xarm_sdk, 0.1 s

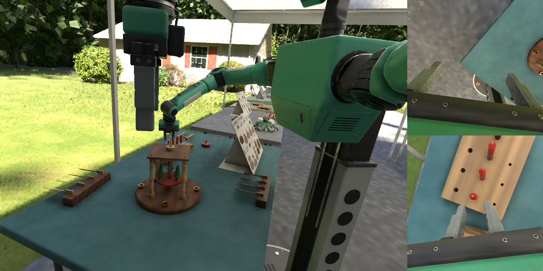R 545 -528 108, -2 -42 -91, -100 5 0, 31. L 588 369 450, 0 0 -100, 0 -100 0, 110. Base. Camera 564 685 515, -17 -94 -30, -98 15 8
right.set_servo_cartesian([545.4, -528.0, 107.7, 179.7, -24.8, -92.7])
right.set_gripper_position(241)
left.set_servo_cartesian([588.4, 368.7, 450.1, -180.0, 0.1, 0.0])
left.set_gripper_position(850)
base.move(0.0, 0.0, 0.0)

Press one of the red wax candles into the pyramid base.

right.set_servo_cartesian([546.0, -530.2, 104.7, 179.7, -24.8, -92.7])
